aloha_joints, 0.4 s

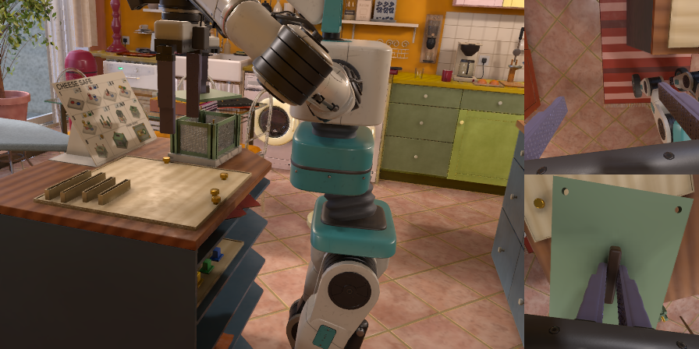R joints 120 54 -105 86 -73 100 -27, 486 -343 1110, 0 1 -100, 85 -53 0, 15. L joints 151 76 -114 115 -61 115 -137, 310 369 1170, 0 0 -100, 0 -100 0, 128. Torso joints 392. Base. Camera 38 1182 1356, 14 -94 -32, -98 -16 5
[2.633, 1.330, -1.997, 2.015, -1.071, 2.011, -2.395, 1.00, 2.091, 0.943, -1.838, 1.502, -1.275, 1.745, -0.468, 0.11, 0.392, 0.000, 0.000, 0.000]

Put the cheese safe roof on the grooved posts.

[2.634, 1.330, -1.997, 2.015, -1.071, 2.011, -2.395, 1.00, 2.099, 1.013, -1.812, 1.416, -1.330, 1.820, -0.899, 0.06, 0.392, 0.000, 0.000, 0.000]
